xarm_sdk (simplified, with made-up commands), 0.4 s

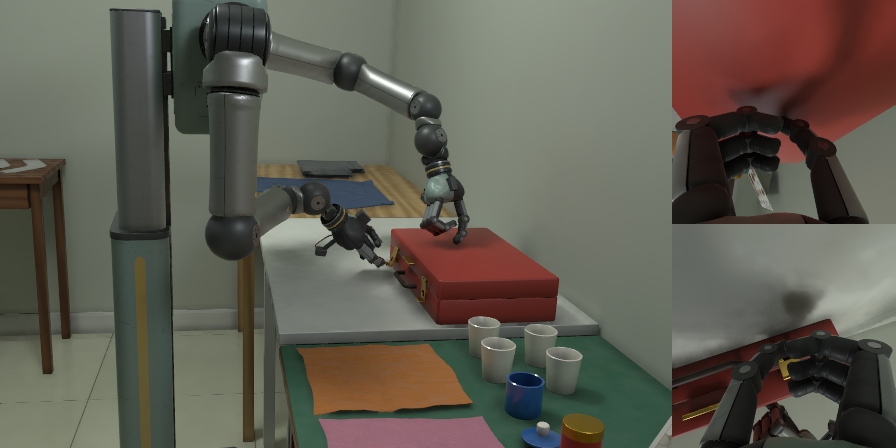R 421 32 818, 72 15 -68, 4 97 26, 0, tips 0 0 145, 23 11 108, 0 11 108, -23 11 108. L 578 -47 891, 18 -41 -89, 98 18 11, 0, tips 0 0 145, 23 -11 108, 0 -12 108, -23 -11 108. Base. Camera -29 -1598 1312, 20 95 -24, 98 -20 3
right.set_servo_cartesian([421.1, 32.3, 818.4, 159.2, 43.2, 163.0])
right.set_gripper_position(0)
right.move_thumb(0.0, 0.4, 144.9)
right.move_index(23.0, 11.0, 108.0)
right.move_middle(0.0, 11.5, 108.3)
right.move_ring(-23.0, 10.5, 108.1)
left.set_servo_cartesian([578.4, -47.1, 890.9, 173.0, 25.7, 97.5])
left.set_gripper_position(0)
left.move_thumb(0.0, -0.4, 144.7)
left.move_index(23.0, -11.2, 108.4)
left.move_middle(0.0, -11.6, 108.0)
left.move_ring(-23.0, -11.2, 108.2)
base.move(0.0, 0.0, 0.0)

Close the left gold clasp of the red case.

right.set_servo_cartesian([433.4, 31.4, 808.7, 159.2, 43.1, 163.1])
right.move_thumb(0.0, 0.3, 145.0)
right.move_index(23.0, 11.1, 107.9)
right.move_middle(0.0, 11.6, 108.5)
right.move_ring(-23.0, 10.6, 108.0)
left.set_servo_cartesian([575.3, -45.2, 880.2, 173.5, 25.0, 97.7])
left.move_thumb(0.0, 4.7, 147.8)
left.move_index(23.0, -11.2, 108.6)
left.move_middle(0.0, -11.5, 107.9)
left.move_ring(-23.0, -11.6, 108.4)
base.move(0.1, 0.0, 0.0)
